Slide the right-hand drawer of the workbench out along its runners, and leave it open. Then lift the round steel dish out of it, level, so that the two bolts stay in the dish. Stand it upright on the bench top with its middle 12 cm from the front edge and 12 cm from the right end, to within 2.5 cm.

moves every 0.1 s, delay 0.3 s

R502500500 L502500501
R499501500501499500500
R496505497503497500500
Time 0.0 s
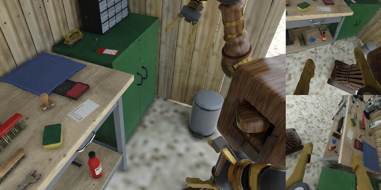C541 R539612476451566443413467537100e574550439 L540630332460565564557462573100e634570276

R487512492506494499500
R479521486510490498495
R470529480513487498500
R464534477516484498500e463526462
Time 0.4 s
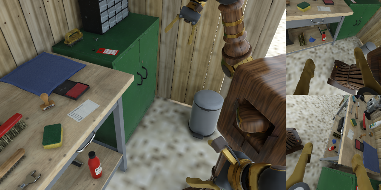C541 R538613476452567443412467535100e574551439 L540630333460565564557462573100e634570276

R461537475517483498500e462531459
R460538474518482497495e463534457
R459539474518482497500e466536458
R459538474518482498500e469538459
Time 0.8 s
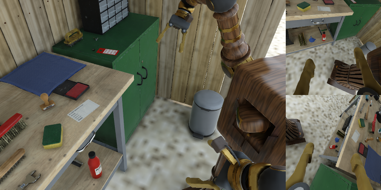C541 R530621470461575447408466520095e567554432 L540630333460565564557462573100e634570276

R459539474518482498500
R459538474518482498500
R467531479515486498500e484527475
R480519488509491499497e497505495
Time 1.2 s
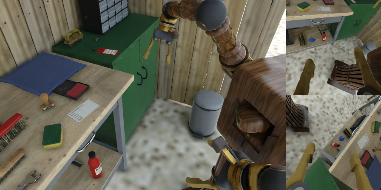C541 R514635461475587457406468491090e558563420 L540630332460565564557462573100e634570276

R492507496504496501497e508486514
Re514475526
R501498501501500501500e516474532
Re515475535
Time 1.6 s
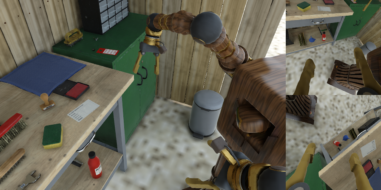C541 R504645454483593468407474473088e554571412 L539630332460565564557462573100e634570276

R498501498502499500500e509483530
R489510492507493500497e496497515
R481518485513488501494e485512494
R479520481517485502500
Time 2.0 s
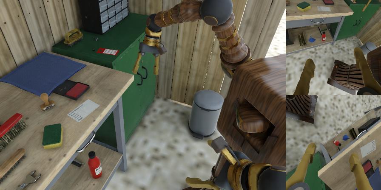C541 R504645454483593469408473471087e562560422 L539630332460565564557462573100e634570276

R483517480519484503496
R491512481520484504500e492519464
R495508483520484505495e500513470
R499505484520484506500e505507477
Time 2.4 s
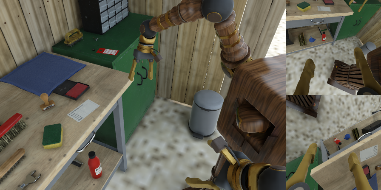C541 R498650449485597480413478457078e563559424 L539630332460565564557462573100e634570276

R501503484519485507495e508504482 L502499500
R501503483519485508500e509504483
R499505479518486510494e508506483
R494511473515489513500e503508484
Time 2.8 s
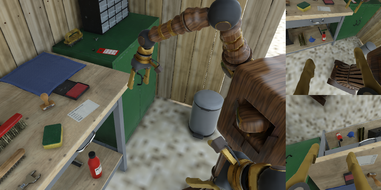C541 R496654444482598499423486438069e566561414 L539630332460565564557462573100e634570276

R489517469509494517497e495508489
R484522468500500518500e482507502
R481524471491506518500
R480525474486509517500
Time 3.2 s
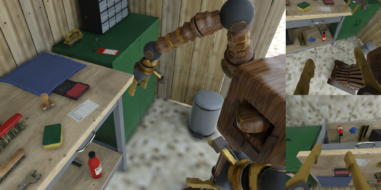C541 R495656436470594515435491425058e573560410 L540630332460565564557462573100e634570276

R480525476483511517497
R480525477482512516500
R480524479482512516500
R480524480482512515500
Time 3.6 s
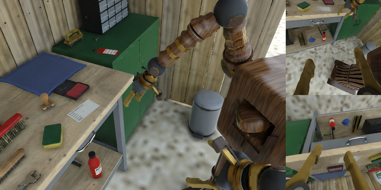C541 R489663427455588511435475428058e570559414 L540630332460565564557462573100e634570276

R480524480482512515496
R480524480482512516500
R480523480482513516500
R480523480482513516500
